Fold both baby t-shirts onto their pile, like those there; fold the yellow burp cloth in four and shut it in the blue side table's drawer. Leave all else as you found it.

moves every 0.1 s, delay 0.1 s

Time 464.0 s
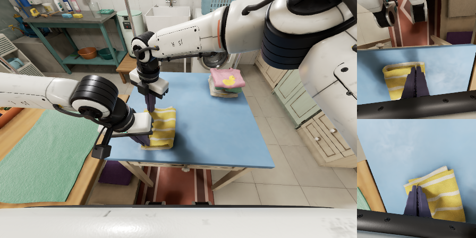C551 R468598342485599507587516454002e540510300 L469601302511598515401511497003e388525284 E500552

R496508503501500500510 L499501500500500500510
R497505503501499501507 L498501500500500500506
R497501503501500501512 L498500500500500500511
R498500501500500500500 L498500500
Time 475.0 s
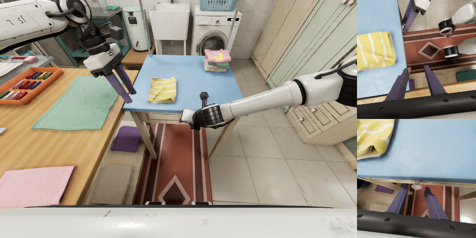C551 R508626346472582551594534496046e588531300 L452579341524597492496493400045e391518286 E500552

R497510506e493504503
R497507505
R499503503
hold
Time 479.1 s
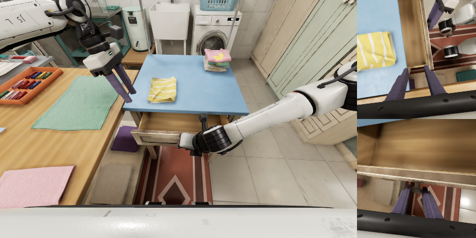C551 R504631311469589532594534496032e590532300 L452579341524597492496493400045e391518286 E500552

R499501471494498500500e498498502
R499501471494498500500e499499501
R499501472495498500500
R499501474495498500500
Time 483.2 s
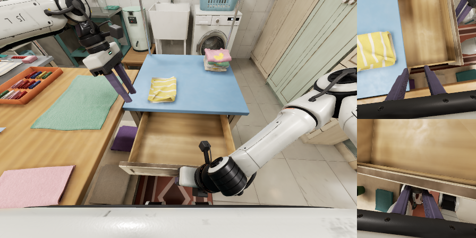C551 R503630275466593512594535496032e586539301 L452579341524597492496493400045e391518286 E500552

R500501485
R500501486e494503501
R500501487
R500501487
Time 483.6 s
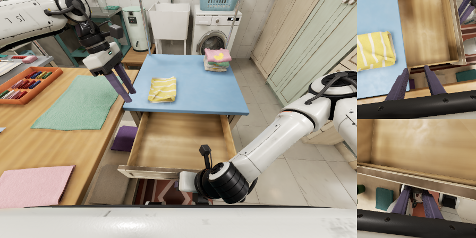C551 R503630272466593512594535496032e585541301 L452579341524597492496493400045e391518286 E500552

R500501489
hold
hold
R500501496
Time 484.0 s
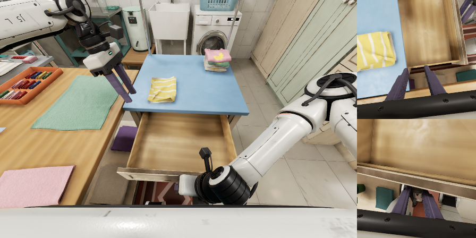C551 R502630270466593512594535496032e584542301 L452579341524597492496493400045e391518286 E500552

R500501498498499500530
R501501499
hold
hold
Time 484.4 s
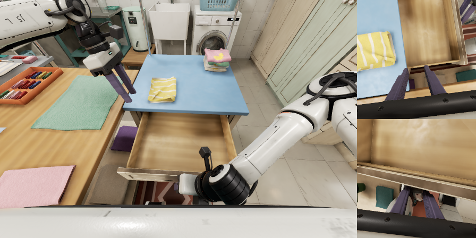C551 R503631270466594510594534496047e585541301 L452579341524597492496493400045e391518286 E500552

hold
hold
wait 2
R500498500 L500498500
R500493500e498491501 L500493500e500493500
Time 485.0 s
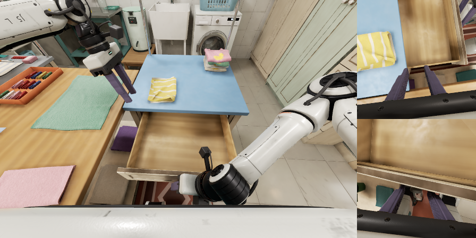C551 R503631270466594510594535496062e585541301 L452579341524597492496493400045e391518286 E500552

R500486500e497484501 L500485500e500485500
R500479500e499480500 L500479500e500481500
R500476500e500478500 L500477500e500480500
R500478501e500479500 L500479500e500480500
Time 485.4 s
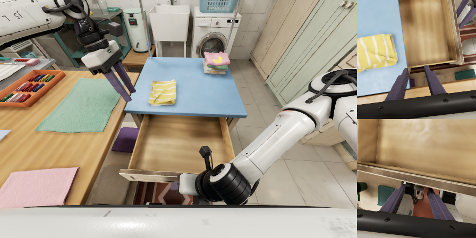C551 R503629270466593510594535496062e585541301 L452577341524597492496493400045e391519286 E500552

R500481500e499482500 L500481500e500481500
R500484500e499484500 L500483500e500483500
R499485500e499485500 L500485500e500484500
R500484500e499484500 L500484500e500484500
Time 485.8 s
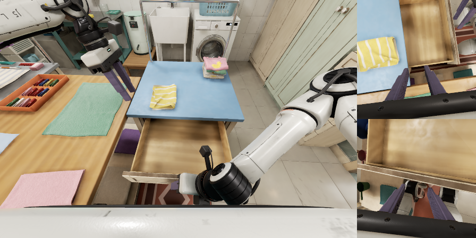C551 R503629270466594510594534496062e585540301 L452577341524597492496493400045e392518286 E500552

R500484500e500485500 L500485500e500484500
R500485500e500486500 L500485500e499485500
R500483500e500484500 L500483500e499483500
R500483500e499483500 L500483500e499482500
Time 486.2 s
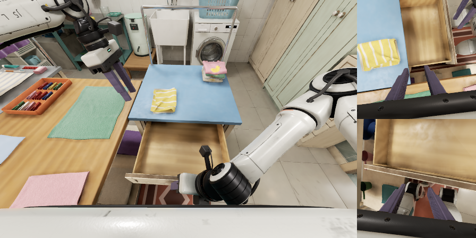C551 R503629270466594510594534496062e585540301 L452577341524597492496493400045e392518286 E500552

R500488500e499486500 L500488500e499484500
Le499490499
L500500500
hold
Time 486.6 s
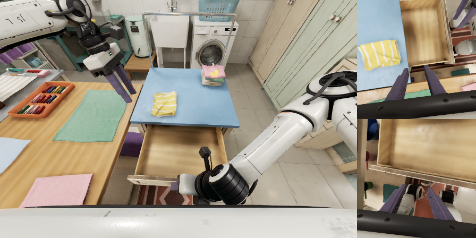C551 R503631270466594510594534496062e585541301 L452579341524597492496493400045e391518286 E500552

hold
hold
R501496508502496499497 L500503502499493501500
R502493516503492499495 L500507503498486502500
R503493518503491499500 L500509503498484502500
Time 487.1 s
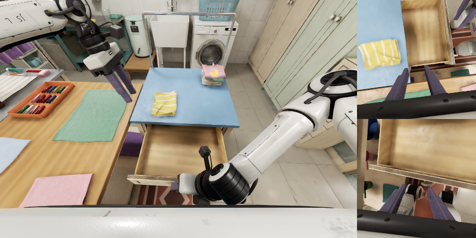C551 R503630271466594510594534499062e585539301 L452579342524597493500492400045e392518286 E500552

R503493518503491499500 L500509503498483501500
R503493518503491499500e502476498 L500509504497483501500
R503493518504491499495e500476498 L500509504497484502500
R503493518504491499500 L500509504498484502500
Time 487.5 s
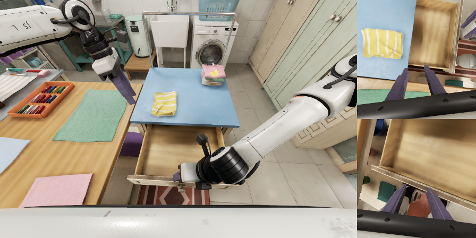C551 R504627279466594510594532514057e587529301 L452583343523597495526489404045e392518286 E500552

R502493518503491499500 L500508503498484502500
R502493517503491498500e504486497 L500508503498484502500
R503493518504491498496e507492496 L500509504498484502500
R503493518504491499500e507489496 L500509504498483502500
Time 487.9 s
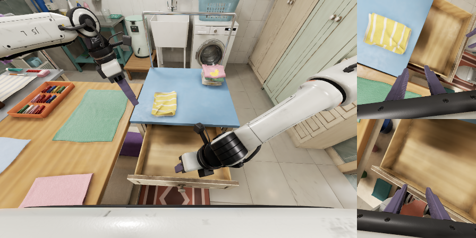C551 R505624287467594510591529529052e588521299 L452587345521598497549486414045e392519287 E500552

R503493518503490499500e506489496 L500509504498483501500
R502494518503490499500e505492496 L500509503498484501500
R501494519504491499500e504496497 L500509503498484502500
R500495519504491499500e503500498 L500508504498484502500
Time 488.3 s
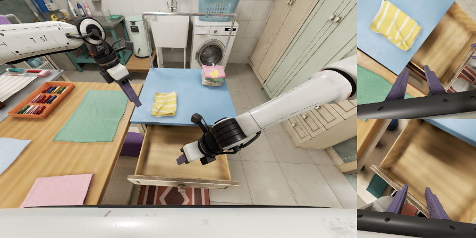C551 R506621295466594510586526544048e591517298 L452592346520598499570485430045e393519288 E500552

R498496519504490499497e500498499 L501508504498484502500
R496497520504489498500 L501509504498484501500
R495497521505489498500 L501507504498484500500
R495497520505489499500 L502507504498483500500
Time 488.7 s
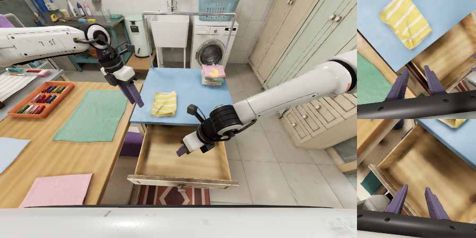C551 R505619304467594510579521558048e590515297 L452595348517598500585485450045e395519289 E500552

R496497520504489499500 L503508504498483500500
R496498520504489499500 L502508504499484500500
R496498521505489499500 L502508504499484500500
R496497520505489498500 L503507504499483500500
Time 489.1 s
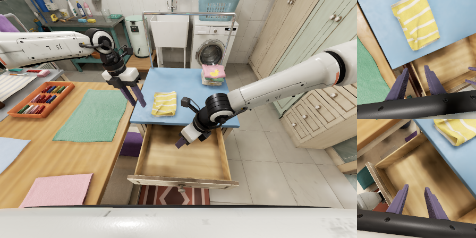C551 R503618313467594511568516572045e588514298 L453599350517599502595484474045e396520290 E500552

R496497520504489498500 L502507504498483500500
R496498520504489499500 L502508504498484500500
R495498521505490499500e493502503 L503508504499484500500
R495498520505490499500e493501503 L503507504499484500500
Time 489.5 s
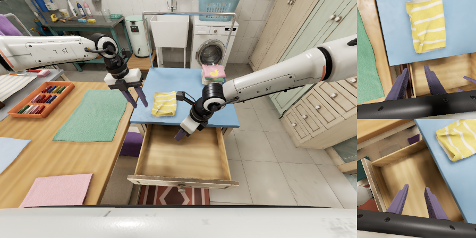C551 R501617322467594511555509583045e586515299 L454602352516599503599483500045e398521291 E500552

R496497520504489499497 L502507504499483500500
R496497520504489498500 L502508504498483500500
R496498521505489498500 L502508504498484500500
R496498521505489499500 L503507505499484500500
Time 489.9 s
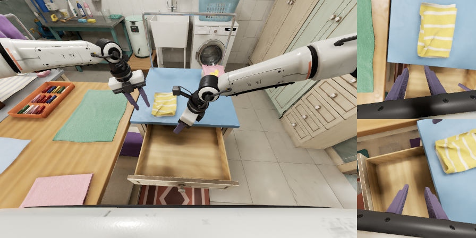C551 R499616331467594512541502591045e583517300 L455606353515599505595484526045e400522293 E500552

R496497520505489499500 L504507505499483500500
R495498519505490499500 L504507504498482499500
R495499519504490499500 L505508504498482499500
R496501518503493499500 L507508504499481499500e508498504
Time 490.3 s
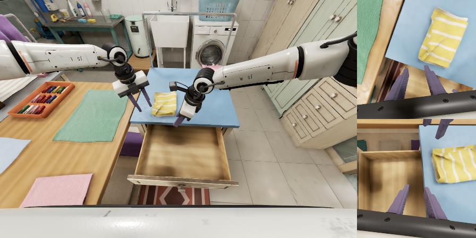C551 R497615340467593513525495597042e581520302 L457609355514599507585484551045e402523294 E500552

R496502517502496499500 L508508505499481499500
R496503515501497499500 L508506505499481499500
R496504515501498500500 L507507505498481499500
R495504515502497500500 L507508505499481498500
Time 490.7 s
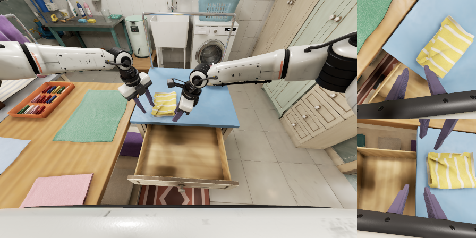C551 R495616348467594513516492598042e577524303 L460613358513599509566485574045e406523296 E500552

R496504514 L507508504499481498500
R496504514501498500500 L507507504498482499500
R495504515501497500500 L508507505498481499497
R496504515501497499500 L508507505499481499500
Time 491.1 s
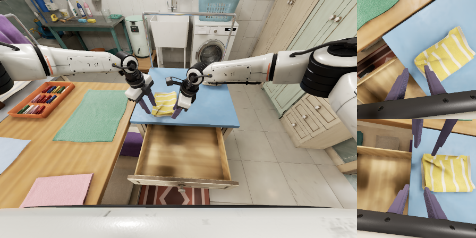C551 R493617354467593513512490599042e573528304 L463616360513599510542485590045e410524298 E500552

R496504513502497499500 L507507505499483499500
R498502509 L504504502499489499500
hold
R500500500
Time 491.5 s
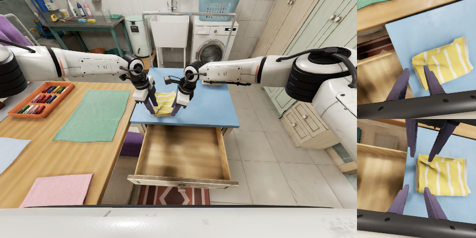C551 R492619359467593514508489599042e568532305 L466619361512599511518487597042e414525300 E500552

hold
hold
hold
R499503503 L501504502500498500500
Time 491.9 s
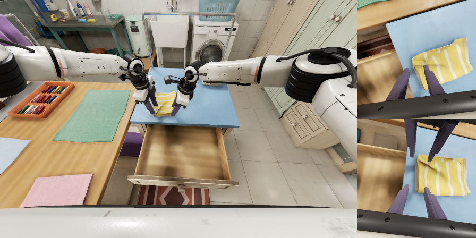C551 R491619360467593514508488599042e569532305 L466619361512599511518487597042e413525300 E500552

R498506506 L502508503500495500500
R497508507500499500500 L503509503499494500500
R497507507 L504508503499493500500
R498507506500499500500 L504508503500493499500
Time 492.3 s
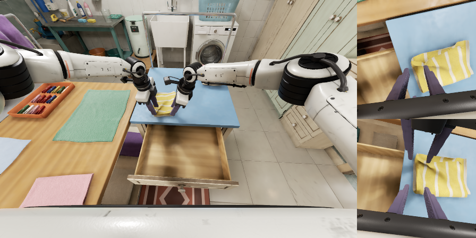C551 R491622362467593513507488599042e566534305 L467622363511599511511488599042e415527301 E500552

R498507506501499500500 L503509503500494499500
R498508504 L501508502
R500508502 L501507500
R501507501500500500500 L500507500
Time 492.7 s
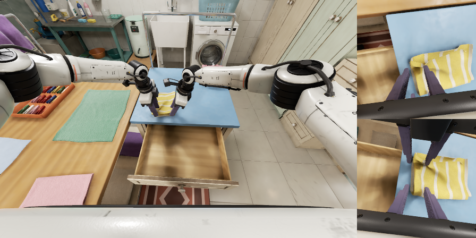C551 R490625364467593514506488599042e563537305 L468626364511599512504488599042e418529301 E500552

R500507500 L500508500
R499508499 L500508500
R500507500 L500507500
R500505500 L500505500
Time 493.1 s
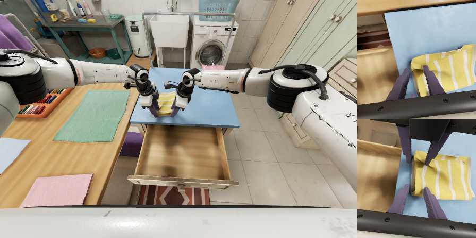C551 R490628364467593513506488599042e562540305 L468629363511599512504488599042e418531302 E500552

R500504500 L500504500
R500504500 L500504500
R500504500 L500504500
R500504500 L500503500
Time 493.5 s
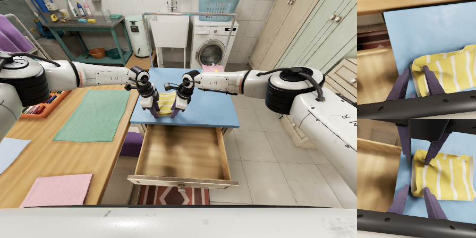C551 R490630364467593514506488599042e562541305 L468631363511599512504488599042e419533302 E500552

R500503500500500500495 L500503501500500500496
R500502501
R500502501500500500490 L500502502500500500491
R500502502 L500502503
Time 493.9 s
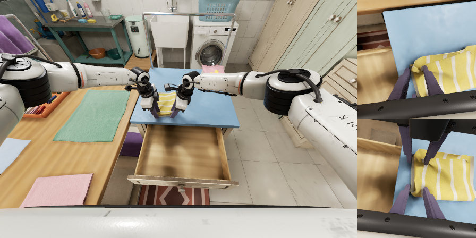C551 R490631364467593514506488599032e562542305 L468632364511599512504488599033e419533302 E500552

R501502503500500500495 L500502503500500500494
R501502504
R500502503500500500495 L500502502500500500495
R500502504 L500502502
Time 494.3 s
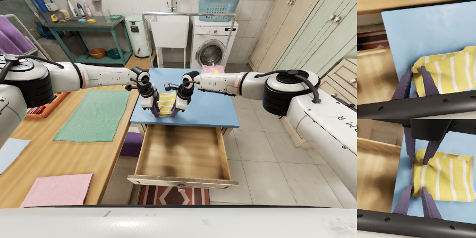C551 R490631365467593513506488599023e561542305 L468632365511599512504488599023e420534302 E500552

R500502503500500500494 L500502502500500500495
R500502504 L500502502
R500502504501500500495 L500503502500500500495
L500503502
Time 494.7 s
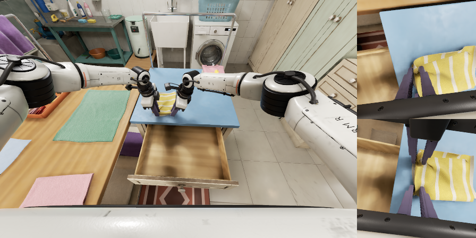C551 R490631366467593513506488599013e560543305 L469632366511599512504487599015e420534302 E500552

R500502502500500500493 L500503502500500500493
R500502503500500500493 L500503502500500500493
R501504503 L498505503499500501495
L498504502499500501495
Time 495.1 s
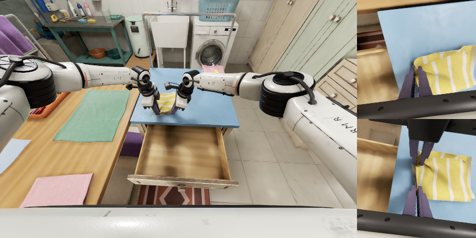C551 R490631367466593514506488599004e559543305 L469631367512599513504487599008e421535303 E500552

hold
hold
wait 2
R501500501 L498503498499500500490
R501496500 L497499497
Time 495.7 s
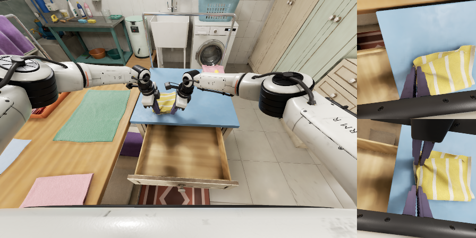C551 R490631367466593514506488599004e559544305 L469631367511599513504487599005e422535303 E500552

R501493499 L498496497
R501492499 L498494498
R500492499 L499492498
R500492498 L499492498
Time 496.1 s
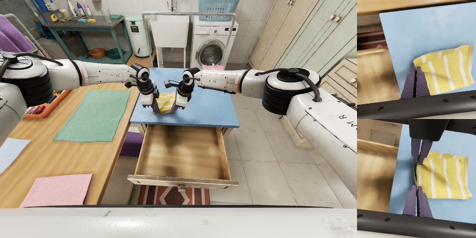C551 R490628367466593514506488599004e560542305 L468629366511599512504488599004e420533302 E500552

R500492498 L500492498
R500492498 L500492498
R500492498 L500492499
R500493499 L500493499
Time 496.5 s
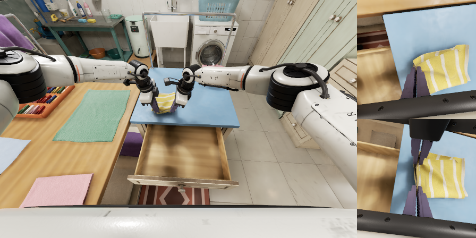C551 R490624366466593514506488599004e562539305 L468625365511599512504488599004e419530302 E500552

R500496499 L500496499
hold
hold
hold
R503499495 L502499495
